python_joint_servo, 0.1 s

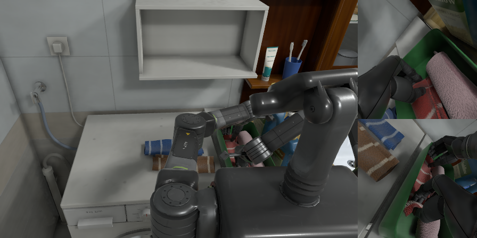R joints 112 14 -129 120 50 -70 116, 424 -57 36, 4 -11 -99, 100 2 3, 8, tips 9 34 124, 21 55 125, 4 59 126, -13 54 122, -27 52 109. L joints 85 -7 -95 51 52 -73 64, 615 -62 37, -5 15 -99, -100 -3 5, 1, tips 17 -33 125, 23 -50 126, 4 -47 125, -13 -48 122, -27 -50 109. Torso joints 293. Base. Camera -301 249 786, 81 -7 -58, -6 -100 3
right.servo_j([1.948, 0.246, -2.255, 2.098, 0.876, -1.223, 2.032])
right.gripper.move(0.008)
right.move_thumb(0.009, 0.034, 0.124)
right.move_index(0.021, 0.055, 0.125)
right.move_middle(0.004, 0.059, 0.126)
right.move_ring(-0.013, 0.054, 0.122)
right.move_little(-0.027, 0.052, 0.109)
left.servo_j([1.482, -0.117, -1.655, 0.884, 0.906, -1.274, 1.118])
left.gripper.move(0.001)
left.move_thumb(0.017, -0.033, 0.125)
left.move_index(0.023, -0.050, 0.126)
left.move_middle(0.004, -0.047, 0.125)
left.move_ring(-0.013, -0.048, 0.122)
left.move_little(-0.027, -0.050, 0.109)
torso.move(0.293)
base.move(0.000, 0.000, 0.000)

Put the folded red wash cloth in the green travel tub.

right.servo_j([1.950, 0.247, -2.252, 2.098, 0.888, -1.219, 2.025])
right.gripper.move(0.019)
right.move_thumb(0.015, 0.024, 0.124)
right.move_index(0.021, 0.070, 0.125)
right.move_middle(0.003, 0.071, 0.125)
right.move_ring(-0.013, 0.068, 0.122)
right.move_little(-0.028, 0.073, 0.110)
left.servo_j([1.484, -0.117, -1.658, 0.887, 0.900, -1.274, 1.123])
left.gripper.move(0.014)
left.move_thumb(0.015, -0.026, 0.124)
left.move_index(0.022, -0.065, 0.127)
left.move_middle(0.004, -0.069, 0.127)
left.move_ring(-0.014, -0.066, 0.123)
left.move_little(-0.029, -0.069, 0.110)
